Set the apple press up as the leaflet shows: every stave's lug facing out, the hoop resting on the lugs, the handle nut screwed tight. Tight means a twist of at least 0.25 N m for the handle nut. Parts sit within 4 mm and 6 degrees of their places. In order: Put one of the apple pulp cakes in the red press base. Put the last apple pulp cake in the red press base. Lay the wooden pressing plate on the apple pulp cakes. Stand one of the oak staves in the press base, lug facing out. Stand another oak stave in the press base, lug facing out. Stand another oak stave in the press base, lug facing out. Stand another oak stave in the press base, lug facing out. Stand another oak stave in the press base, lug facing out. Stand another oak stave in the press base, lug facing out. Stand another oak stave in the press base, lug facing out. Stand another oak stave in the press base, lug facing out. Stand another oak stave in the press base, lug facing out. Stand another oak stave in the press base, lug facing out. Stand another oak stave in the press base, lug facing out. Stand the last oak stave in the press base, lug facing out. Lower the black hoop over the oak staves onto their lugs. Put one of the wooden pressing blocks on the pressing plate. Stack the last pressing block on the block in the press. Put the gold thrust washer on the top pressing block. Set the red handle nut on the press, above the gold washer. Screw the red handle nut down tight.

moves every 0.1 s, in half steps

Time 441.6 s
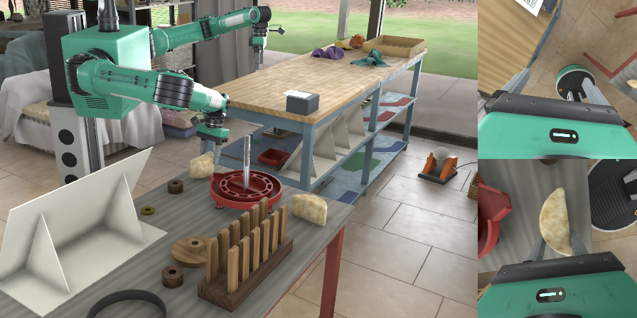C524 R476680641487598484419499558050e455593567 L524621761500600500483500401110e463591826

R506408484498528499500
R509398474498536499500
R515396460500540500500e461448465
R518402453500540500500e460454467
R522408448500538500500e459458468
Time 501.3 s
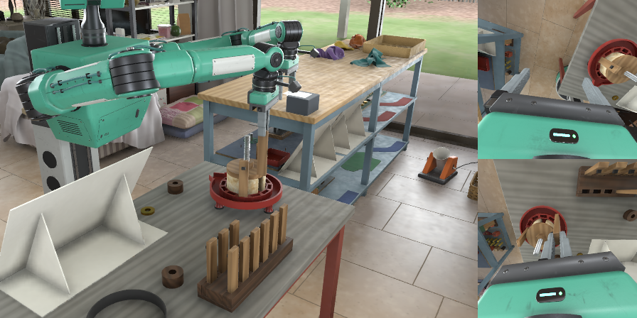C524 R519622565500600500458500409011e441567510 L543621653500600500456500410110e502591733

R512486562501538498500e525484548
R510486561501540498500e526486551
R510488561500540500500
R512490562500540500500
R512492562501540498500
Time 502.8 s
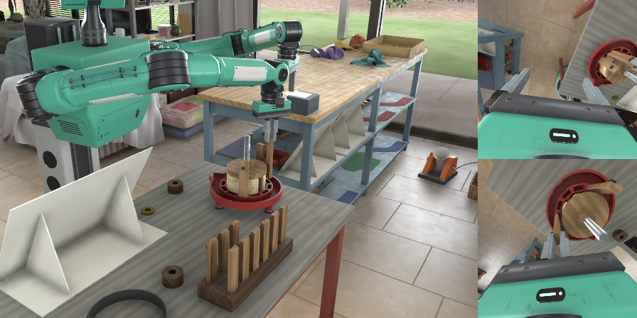C524 R526641597501600500407501463011e456571536 L543621653500600500456500410110e502591733

R496508500
R496502498
hold
hold
R495508498
R490518498
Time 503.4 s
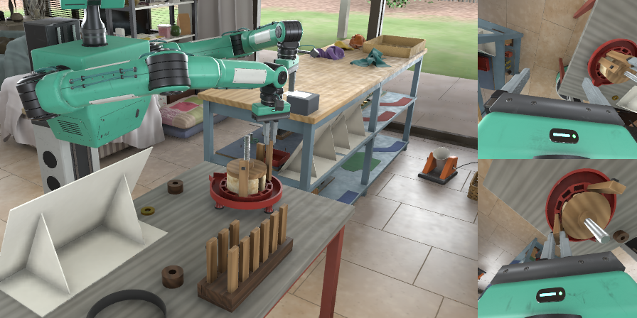C524 R526644597501600500407501463011e456572536 L543621653500600500456500410110e502591733

R492518499
R496512498
R496514498
R496518498
R498520499
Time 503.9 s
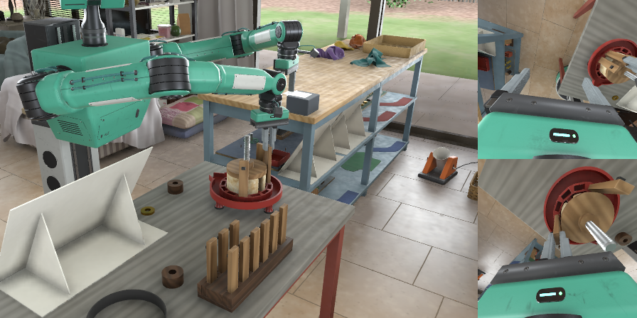C524 R525648597501600501407501463011e456575535 L543621653500600500456500410110e502591733

R498520499
hold
R496506500
hold
R496506498
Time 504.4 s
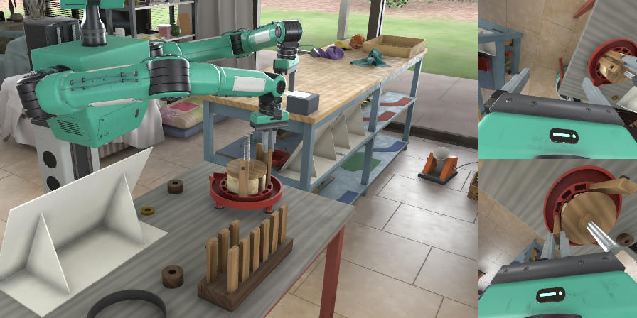C524 R526650597501600500407501463011e457576536 L543621653500600500456500410110e502591732

R496506498502500501521
hold
hold
hold
R496492500
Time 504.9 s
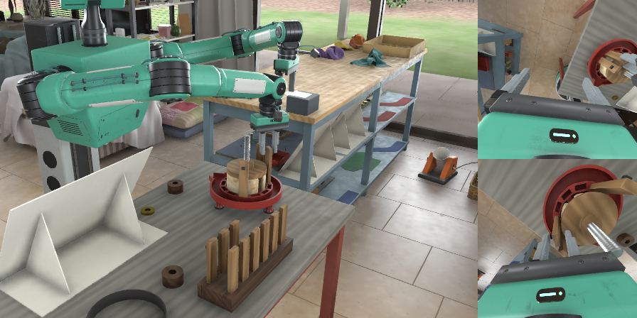C524 R525651597500600501407501463032e457577535 L543621653500600500456500410110e502591732

R498470499
R499446493500502500500
R500434465500516500500
R501440433500530500500
R504464406500536500500
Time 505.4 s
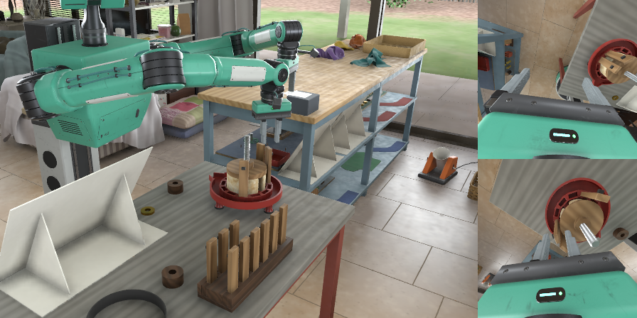C524 R526638588501600501403501477032e454570531 L543621653500600500456500410110e502591733

R504488391499538502500
R507504385499538502500
R506510387500538500500
R506516387500538500500e480508456
R506518387500538500500
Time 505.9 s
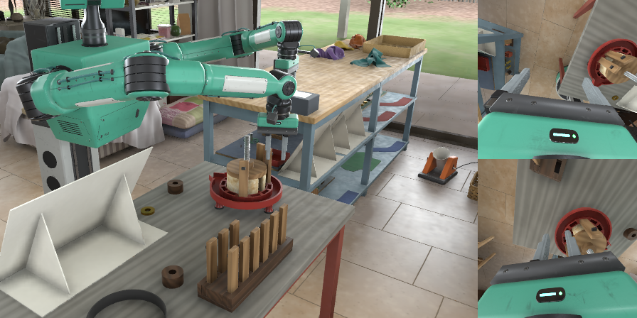C524 R529641558500600501401500511032e447570517 L543621653500600500456500410110e502591733

R504518386500538500500
R503520388500538500500
R504520386498540499500
R504518391498538499500
R505514399500536500500
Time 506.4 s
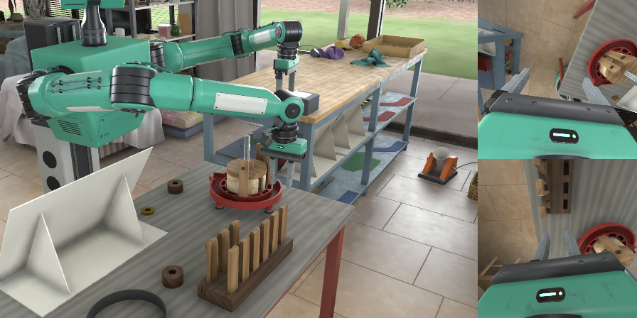C524 R530646532500600501409500542032e441574506 L543621653500600500456500410110e502591733

R504508417500532500500
R501504444500520500500
R499502471
R498500490
R497498497498500499500
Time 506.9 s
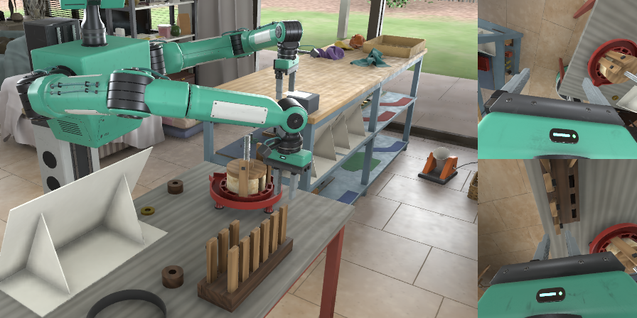C524 R532647519500600501417499555032e440577504 L543621653500600500456500410110e502591733

hold
R496498498
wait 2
R497524501
R497546501
R497554501
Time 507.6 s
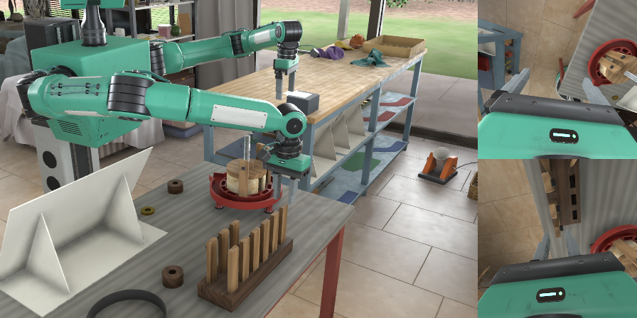C524 R531652519500600501417500555032e440579504 L543621653500600500456500410110e502591733

R497542501
R496524500
R496508500
R496500498
hold
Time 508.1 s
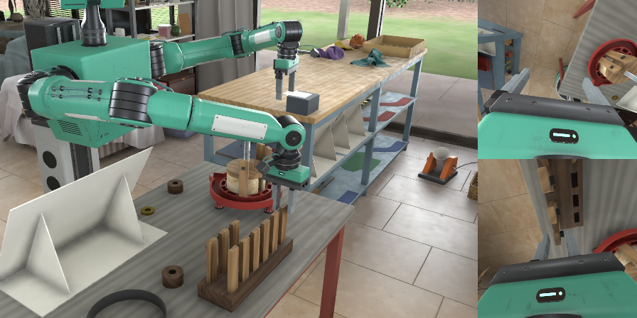C524 R531658519500600501417500555032e441582504 L543621653500600500456500410110e502591733

hold
R498498499500500500468
hold
hold
R496498500
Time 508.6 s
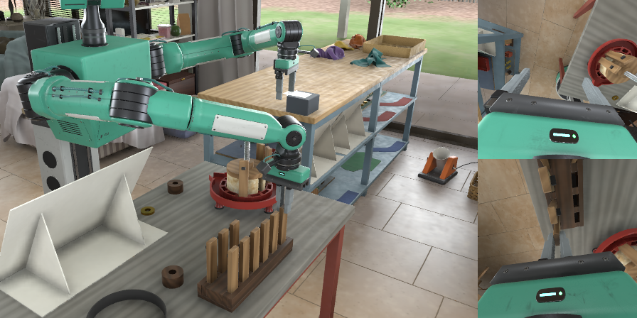C524 R532658519500600501417500555011e441582504 L543621653500600500457500410110e502591733

R496486500
R496464498
R498448499500494500500
R497446501500486500500
R496450505500478500500
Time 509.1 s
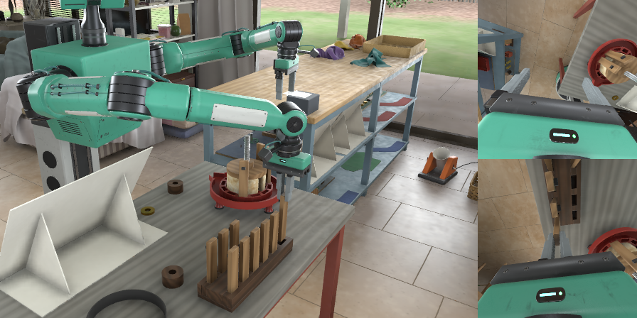C524 R531648519500600500413500550011e440578504 L543621653500600500456500410110e502591733

R494458508500468500500
R492464514500462500500
R492468518500462500500
R491470520500462500500
R490472522500462500500
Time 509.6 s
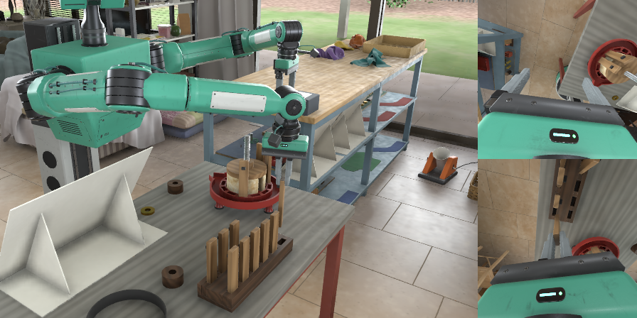C524 R530640524500600500402500518011e439574504 L543621653500600500456500410110e502591733

R490472524500460500500
R488474527500460500500
R488474527500462500500
R488476527500462500500
R490476528500462500500e502488510
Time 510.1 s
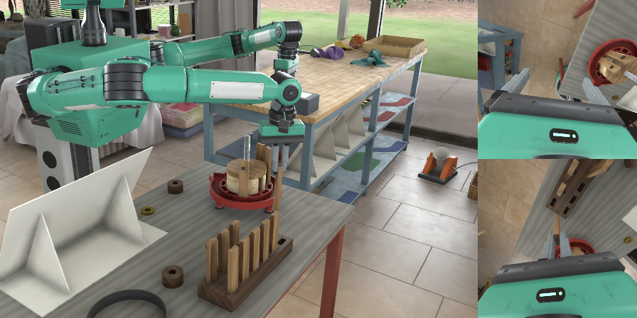C524 R528634531500600500402500482011e438571504 L543621653500600500456500410110e502591733

R490478528500462500500
R489478530500462500500
R487480529502462501500
R487480529502460501500
R487480529500460500500
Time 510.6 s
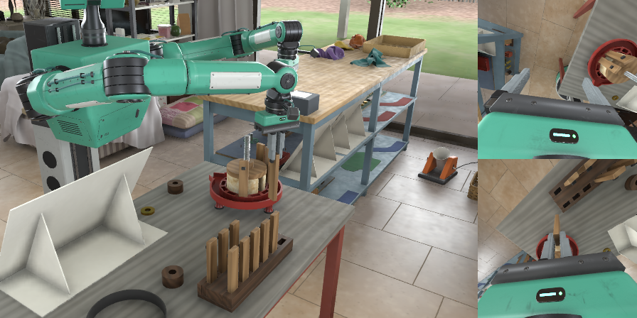C524 R526629539500600500414500449011e438568505 L543621653500600500456500410110e502591733

R489480530500462500500
R488480532501462498500
R487480529501462498500
R487482529500462500500
R488484532500462500500
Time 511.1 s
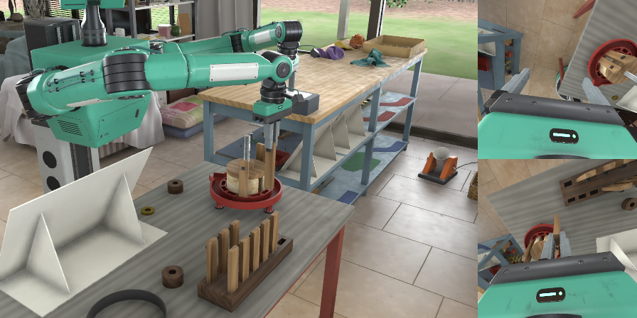C524 R523624547500600500437500422011e438566506 L543621653500600500456500410110e502591733

R487486534500460500500
R487484534500460500500
R486484531502462501500
R486486531502462501500
R486488531500462500500
